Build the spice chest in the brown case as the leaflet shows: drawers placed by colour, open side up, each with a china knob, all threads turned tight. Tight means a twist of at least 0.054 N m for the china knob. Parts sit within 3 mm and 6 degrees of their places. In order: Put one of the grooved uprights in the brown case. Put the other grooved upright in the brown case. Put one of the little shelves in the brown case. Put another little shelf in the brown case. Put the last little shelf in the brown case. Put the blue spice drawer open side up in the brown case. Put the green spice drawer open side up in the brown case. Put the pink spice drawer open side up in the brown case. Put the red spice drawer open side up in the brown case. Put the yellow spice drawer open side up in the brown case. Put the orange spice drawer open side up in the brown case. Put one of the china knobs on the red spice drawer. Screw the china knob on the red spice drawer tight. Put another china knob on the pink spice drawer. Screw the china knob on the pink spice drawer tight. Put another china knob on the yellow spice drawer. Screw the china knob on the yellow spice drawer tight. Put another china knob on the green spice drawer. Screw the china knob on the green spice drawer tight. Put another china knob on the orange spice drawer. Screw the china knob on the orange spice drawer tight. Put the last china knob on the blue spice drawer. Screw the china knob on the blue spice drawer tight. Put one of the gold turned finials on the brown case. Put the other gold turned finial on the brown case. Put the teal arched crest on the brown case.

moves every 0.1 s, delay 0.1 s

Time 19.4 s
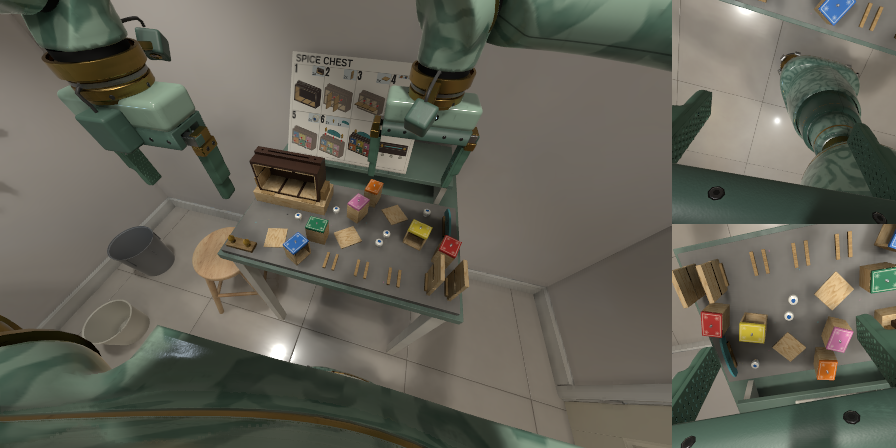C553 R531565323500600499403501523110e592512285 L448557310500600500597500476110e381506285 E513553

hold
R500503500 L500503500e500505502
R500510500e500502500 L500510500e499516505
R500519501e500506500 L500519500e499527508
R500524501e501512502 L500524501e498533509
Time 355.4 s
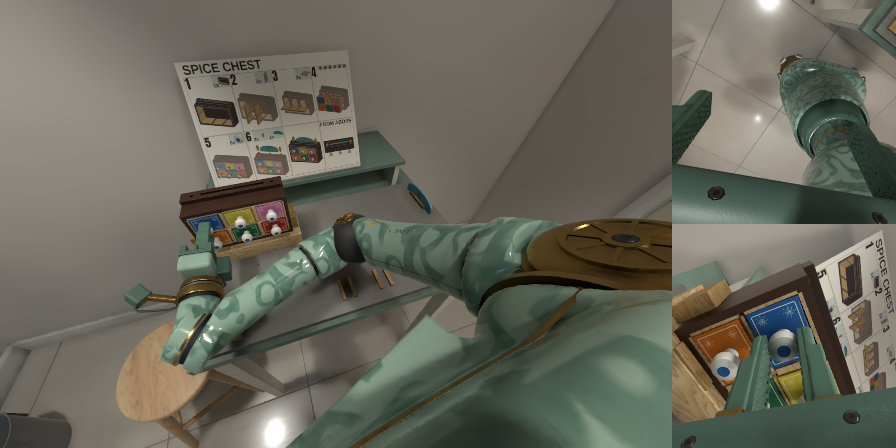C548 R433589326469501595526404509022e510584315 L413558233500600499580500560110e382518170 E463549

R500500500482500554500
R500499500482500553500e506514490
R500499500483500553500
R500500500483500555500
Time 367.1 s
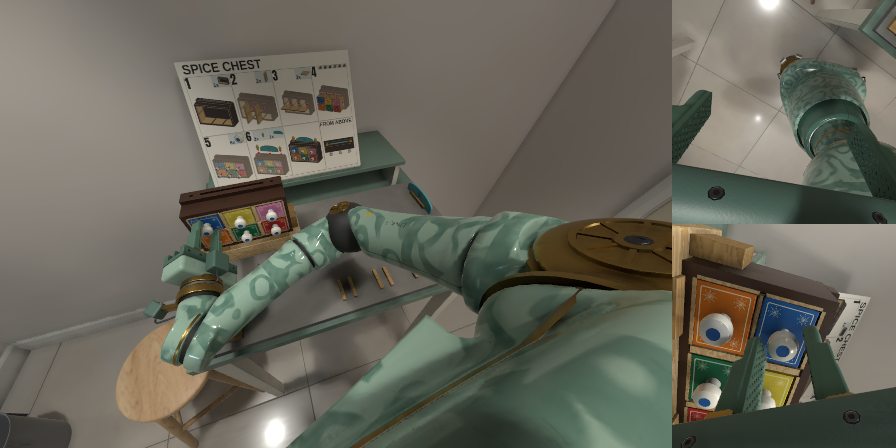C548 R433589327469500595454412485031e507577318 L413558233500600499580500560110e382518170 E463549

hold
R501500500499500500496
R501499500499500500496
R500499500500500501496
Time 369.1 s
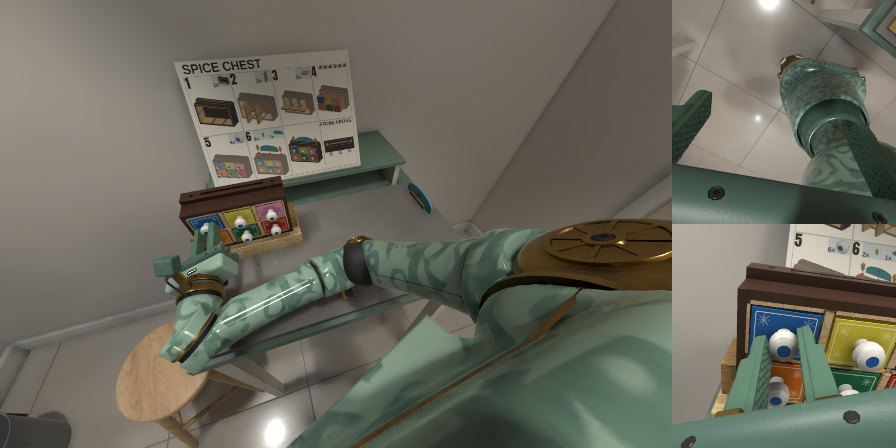C548 R433589327469501595592476530022e514593309 L413558233500600499580500560110e382518170 E463549

R500500499483500554500
R500500499483500554500
R501500500483500555500
R501500500483500554500e505511484
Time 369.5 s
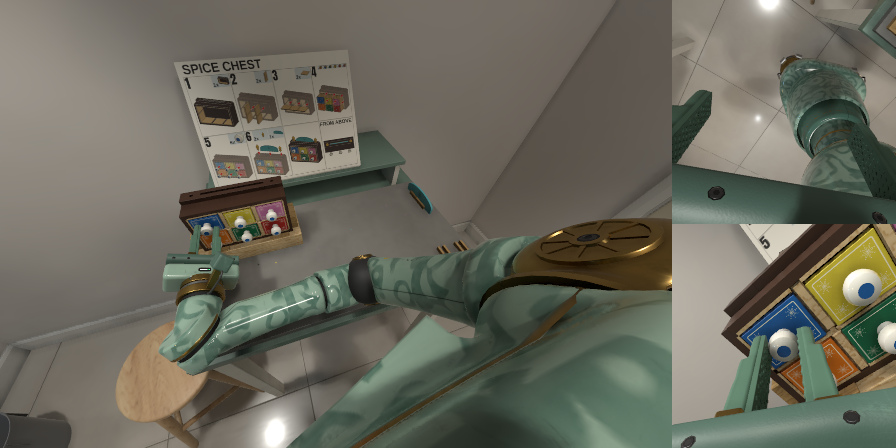C548 R433589327469501595584547527022e516599302 L413558233500600499580500560110e382518170 E463549

R501500499483500553500
R500500499482500553500
R500500499482500554500e502509482
R501500500482500554500
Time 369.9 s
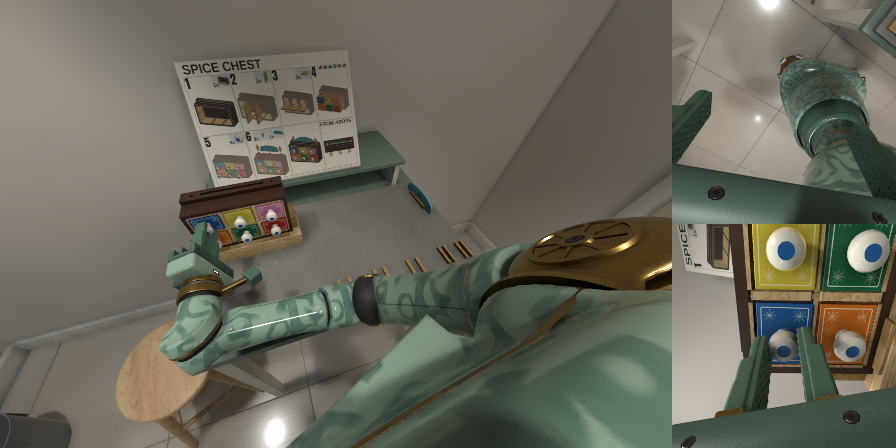C548 R433589327469500595513599504022e518604294 L413558233500600499580500560110e382518170 E463549

R501500500482500553500
R500500499482500553500e501506480
R500500499482501554500
R500500499483500551500
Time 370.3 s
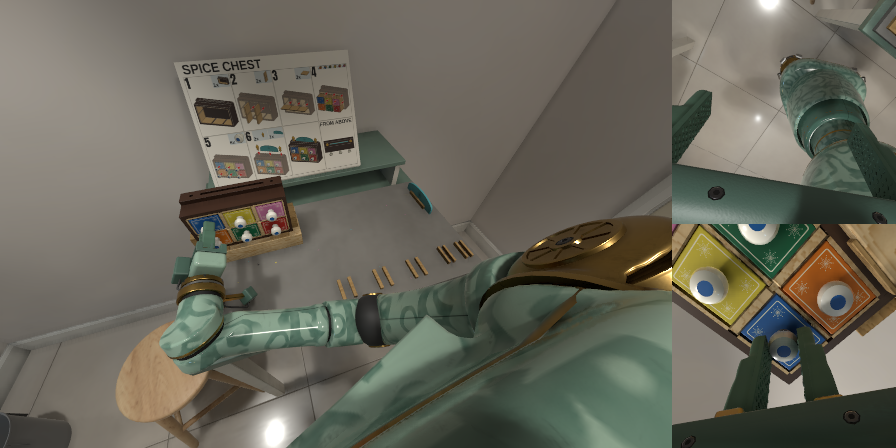C548 R433589327469501595438576479022e519607286 L413558233500600499580500560110e382518170 E463549

R500501499490500531500
R501500500496500512510
R501500500499500502509e500500503
hold
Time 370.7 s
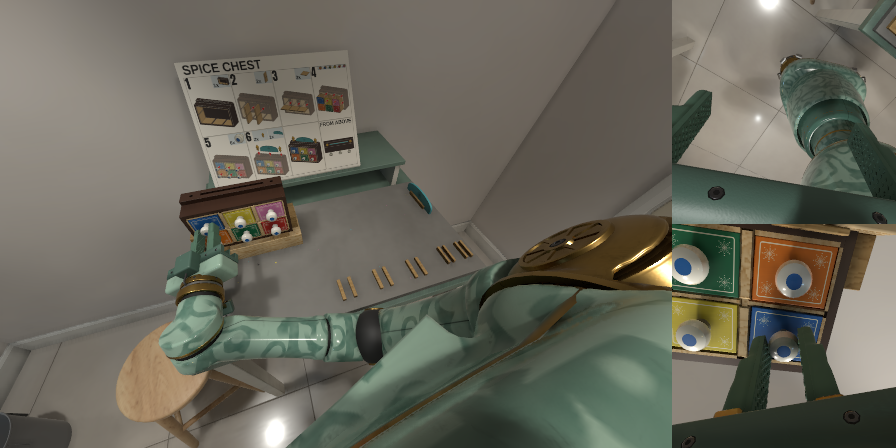C548 R433589327469501595411534471033e519609280 L413558233500600499580500560110e381518170 E463549

hold
hold
hold
R500500500507500478500
R500500500514499455500
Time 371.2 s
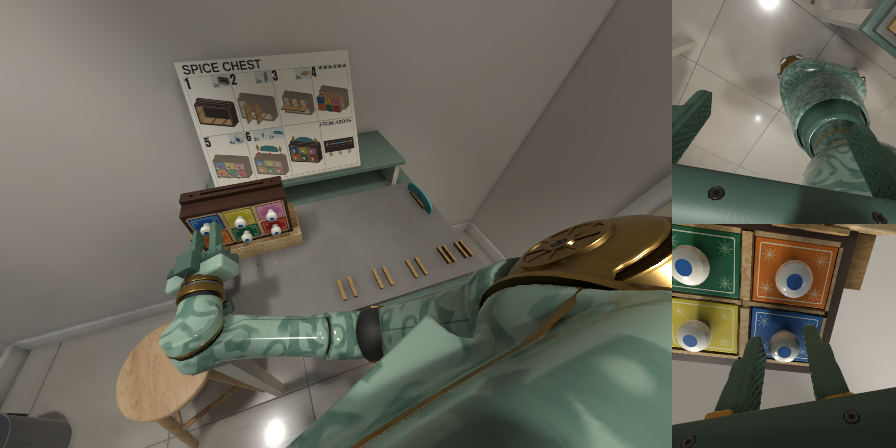C548 R433589327469501595411534471031e519609281 L413558233500600499580500560110e382518170 E463549

R500499500518499446500e499494521
R501499500518500446500
R501499501518500446500e497491521
R500499500517500446500
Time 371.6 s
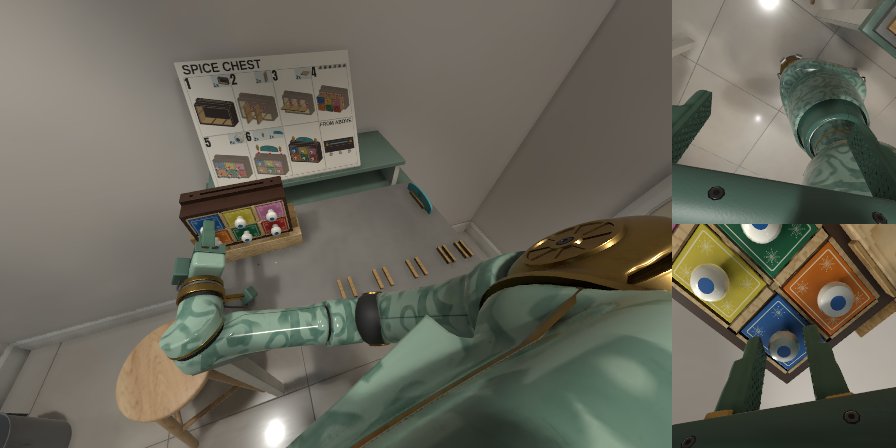C548 R433589327469500595457589486031e519607288 L413558233500600499580500560110e382518170 E463549

R500499500517500446500
R500500500517500446500e496490519
R500499500517500447500
R500499501517500447500
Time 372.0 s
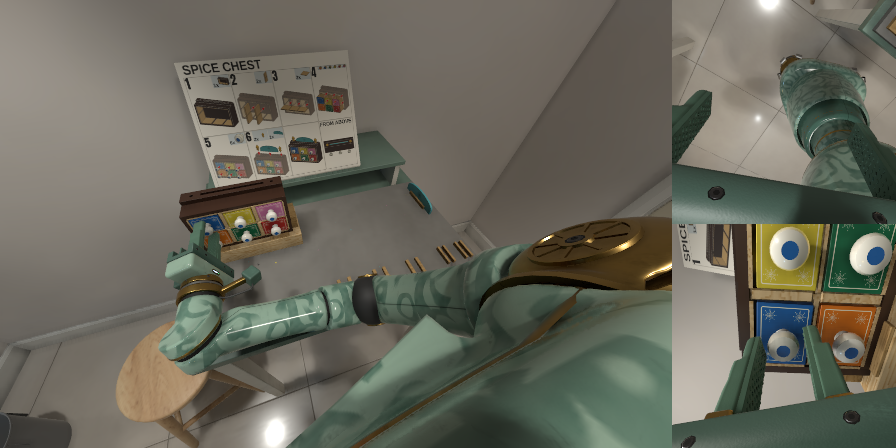C548 R433589327469501595536593511031e518603297 L413558233500600499580500560110e381518170 E463549

R501499500518500446500e495487518
R501500500517500446500
R500499500517500446500
R500499500517500446500
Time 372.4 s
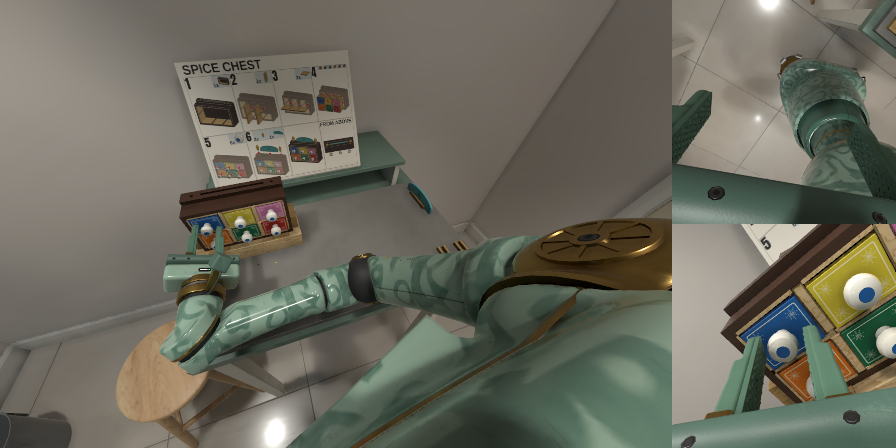C548 R433589327469501595589534529031e516598304 L413558233500600499580500560110e382518170 E463549

R500499500517500447500e493484516
R500500500517500446500
R500499500517500446500
R500499500517500446500
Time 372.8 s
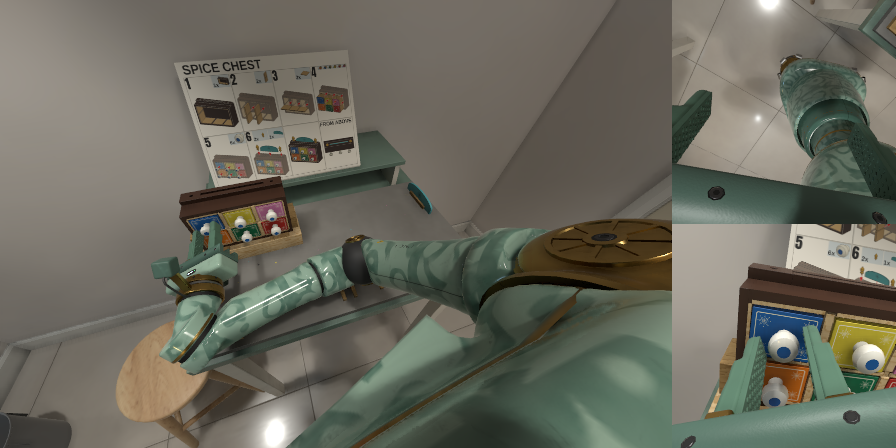C548 R433589327469500595584453527031e513591310 L413558233500600499580500560110e382518170 E463549

R500499499517500446500
R500500499517500446500e492481512
R500500499517500446500
R500499500517500446500
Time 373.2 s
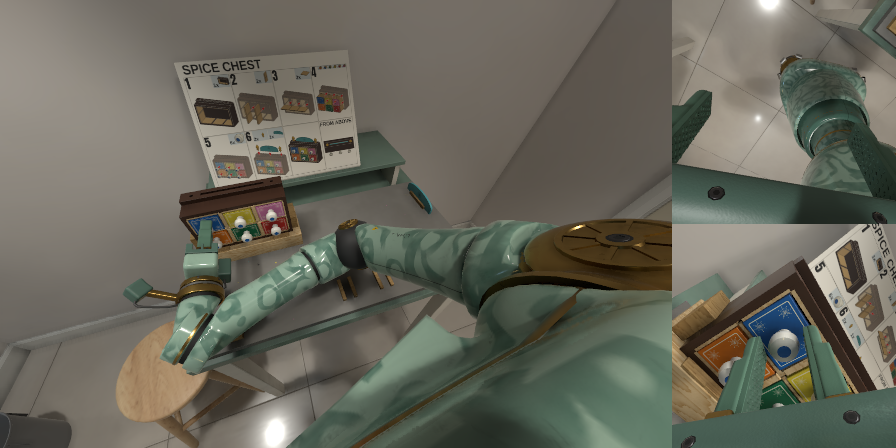C548 R433589327469500595523403508031e510584315 L413558233500600499580500560110e382518170 E463549

R500499500516500447500
R501499500515500450500
R501499500510500468500
R500499500504500488496
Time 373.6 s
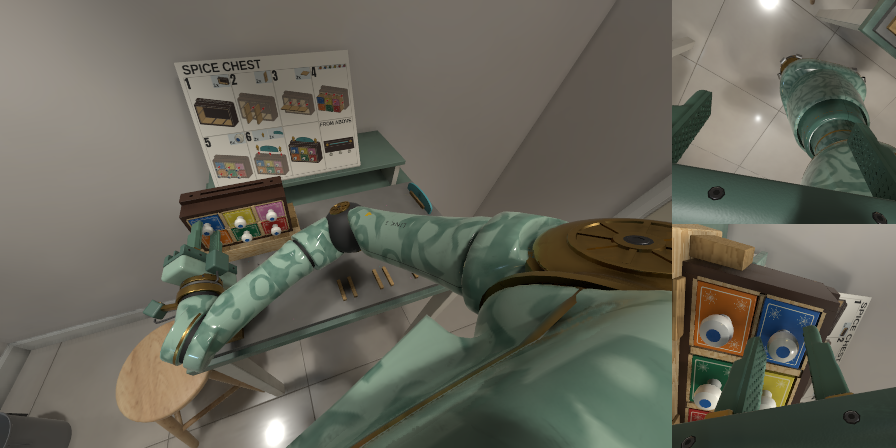C548 R433589327469500595455412486031e507577318 L413558233500600499580500560110e382518170 E463549

hold
R500500500499500501496
hold
R501500500500500501496
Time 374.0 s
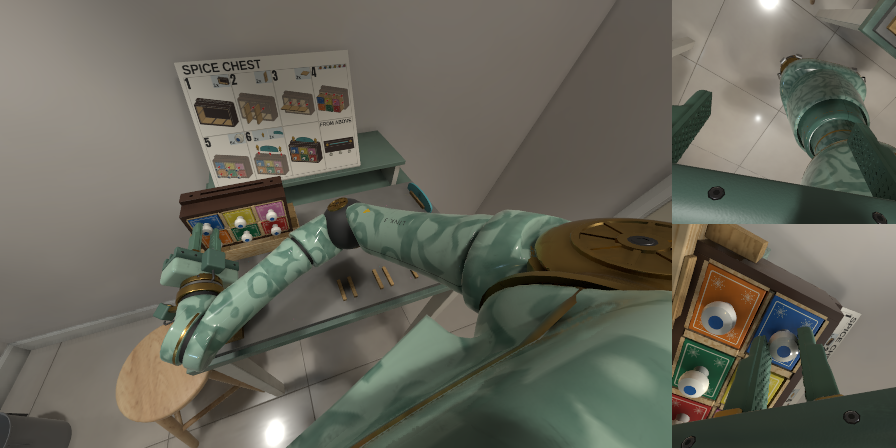C548 R433589327469501595439423480023e506576319 L413558233500600499580500560110e382518170 E463549

hold
R500499499499500504496
R500499499492500523500
R501500500486500543500
